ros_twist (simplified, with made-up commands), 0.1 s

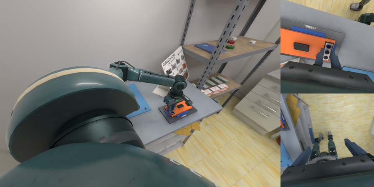R 328 -130 370, 0 0 -100, 0 -100 0, 110. L 453 313 48, 0 -1 -100, -99 13 0, 21. Base. Head 58 43. Camera 73 70 563, 39 62 -68, 85 -53 0

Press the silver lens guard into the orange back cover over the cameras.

right_twist: {linear: {x: 0.000, y: 0.000, z: 0.000}, angular: {x: 0.00, y: 0.00, z: 0.00}}
right_gripper: {position: 0.110}
left_twist: {linear: {x: 0.001, y: -0.001, z: 0.012}, angular: {x: 0.00, y: 0.00, z: 0.00}}
left_gripper: {position: 0.036}
cmd_vel: {linear: {x: 0.000, y: 0.000}, angular: {z: 0.00}}
head: {pan: 0.00, tilt: 0.00}
